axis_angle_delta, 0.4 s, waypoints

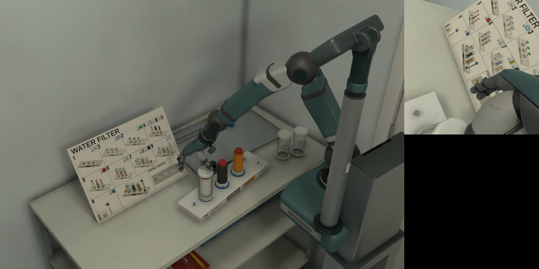R 449 309 164, -14 -10 -99, 79 59 -17, 96, tips 8 -7 122, 24 106 124, 7 106 126. Base. Camera -696 1084 1378, 65 -46 -61, -58 -81 -1

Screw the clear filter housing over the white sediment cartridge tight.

position: -0.6 -0.5 0.8; rotation: 0.15 -0.75 0.65 4.2; gripper: 7.6; thumb: 0.7 0.8 0.3; index: 0.0 -1.6 0.1; middle: 0.0 -1.2 0.0
